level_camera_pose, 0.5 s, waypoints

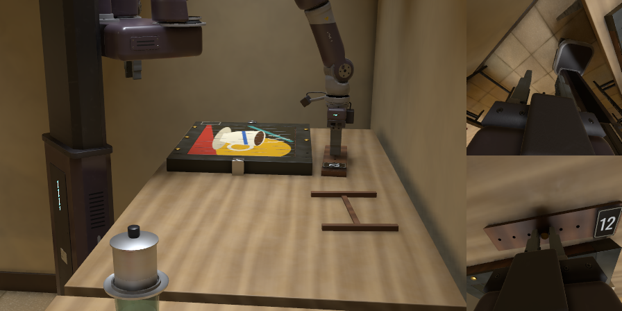R 283 423 1598, 1 100 0, -19 0 -98, 22. L -339 269 2009, 0 100 0, 56 0 -83, 50. Base. Camera 456, 0 26 96, 100 0 0
R571606649501600500481500402022 L415567752500600500556500417050 B500500500

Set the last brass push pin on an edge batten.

R571603649500600500481500402000
